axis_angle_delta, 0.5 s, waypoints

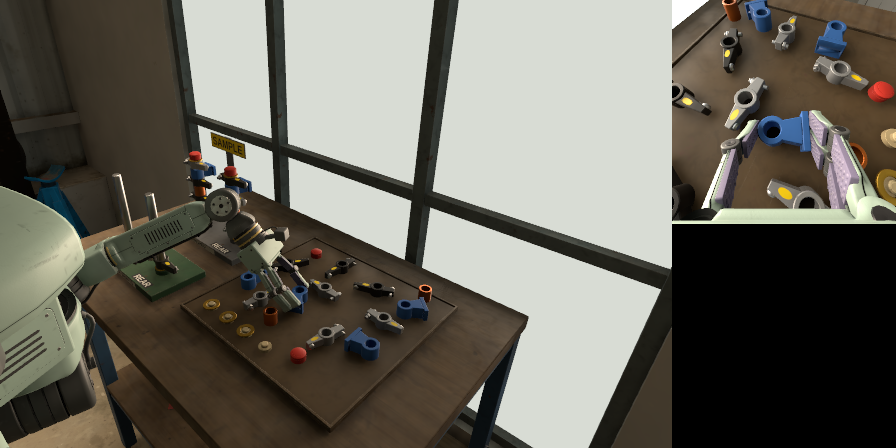R 689 -127 859, 4 -64 -76, -100 -6 0, 61. Base. Camera 0 -486 1443, 82 32 -47, 37 -93 2

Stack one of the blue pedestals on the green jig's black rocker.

position: 1.1 5.0 11.6; rotation: 0.00 0.00 1.00 27.3; gripper: 5.1
base: 0.0 0.0 0.0
